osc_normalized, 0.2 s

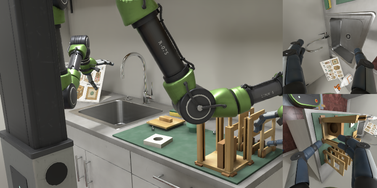R 501 -381 166, -5 71 -70, -5 70 71, 40, tips 0 -29 146, 12 28 147, -12 28 147. L 461 480 291, 82 16 -54, -57 18 -80, 126, tips 0 75 145, 12 -74 147, -12 -74 147. Base. Camera -437 -850 559, 64 73 -23, 75 -66 -5

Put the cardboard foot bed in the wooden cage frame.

[-0.017, 0.173, -0.128, 0.430, 0.029, -0.004, 0.47, 0.000, 0.023, -0.001, 0.000, -0.013, -0.001, 0.000, -0.013, -0.001, 0.000, 0.000, 0.000, 0.000, 0.000, 0.000, -1.00, 0.000, 0.000, 0.000, 0.000, 0.000, 0.000, 0.000, 0.000, 0.000, 0.000, 0.000, 0.000]
